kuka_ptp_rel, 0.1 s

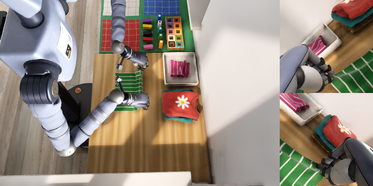R joints 0 29 -35 121 -4 -66 39, 438 -132 846, 13 2 -99, 98 14 13, 0, tips 14 41 124, 23 49 125, 2 48 125, -13 47 122, -27 49 109. L joints 61 35 -109 117 4 -74 99, 443 74 847, 14 -2 -99, -98 14 -14, 0, tips 15 -41 124, 22 -50 126, 5 -47 125, -13 -47 122, -28 -49 110. Torso joints 775. Base. Camera 403 -534 1985, 2 37 -93, 100 -3 1

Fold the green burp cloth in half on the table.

R: PTP_REL {A1 -2.66, A2 0.70, A3 0.05, A4 1.70, A5 -2.91, A6 1.78, A7 1.26}
L: PTP_REL {A1 -0.48, A2 0.15, A3 -1.51, A4 1.85, A5 -3.17, A6 -2.08, A7 1.66}
